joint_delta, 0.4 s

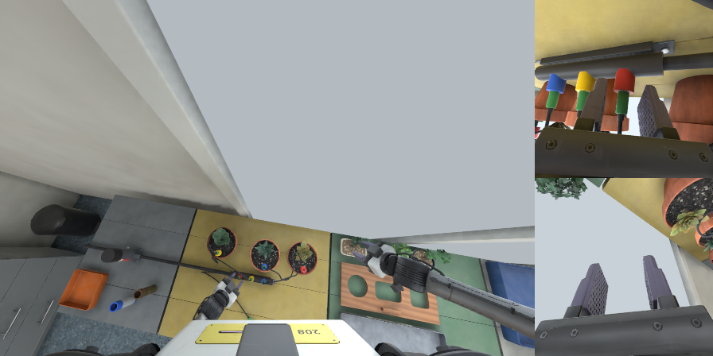R joints -39 81 -27 129 14 -29 34, 203 -357 301, 32 27 -91, -64 77 0, 44. L joints -39 20 -29 88 -5 -9 -2, 70 147 71, 45 -38 -81, 65 76 0, 39. Torso joints 720. Base. Head 0 69. Camera 216 0 1023, 36 0 -93, 0 -100 0

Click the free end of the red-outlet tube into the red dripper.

R500499500500500500499500 L490506503515500496501505 B500500500
